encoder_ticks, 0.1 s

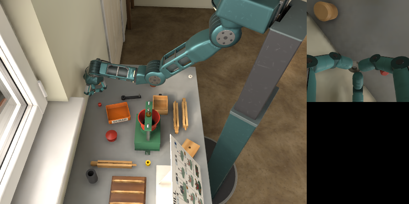R joints -29 37 58 -34 -68 -119, 594 222 39, 7 4 -100, -91 42 -4, 15, tips 0 -19 137, 9 5 136, -17 10 137. Torso joints 656. Base. Camera -158 759 1042, 36 -52 -78, -80 -60 3
1716,2468,2708,1662,1272,691,15,0,-19,137,9,5,136,-17,10,137,656,0,0,2048

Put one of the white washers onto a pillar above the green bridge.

1716,2468,2702,1661,1277,694,0,0,-16,135,7,4,135,-12,9,135,671,0,0,2048
